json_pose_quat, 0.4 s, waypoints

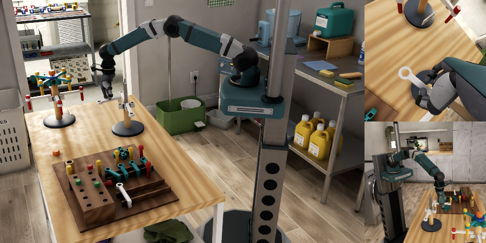R 696 -14 189, -37 47 -80, 50 -63 -60, 4, tips 18 32 107, 19 59 108, 6 44 64. Base. Camera 62 1657 978, 14 -88 -46, -99 -16 0
{"arm": {"position": [0.696, -0.014, 0.189], "rotation": [0.298, -0.896, -0.313, 0.102], "gripper": 0.004, "thumb": [0.018, 0.032, 0.107], "index": [0.019, 0.059, 0.108], "middle": [0.006, 0.044, 0.064]}, "base": [0.000, 0.000, 0.000]}

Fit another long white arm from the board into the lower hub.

{"arm": {"position": [0.709, -0.039, 0.183], "rotation": [0.308, -0.926, -0.209, 0.063], "gripper": 0.001, "thumb": [0.018, 0.033, 0.105], "index": [0.019, 0.055, 0.106]}}
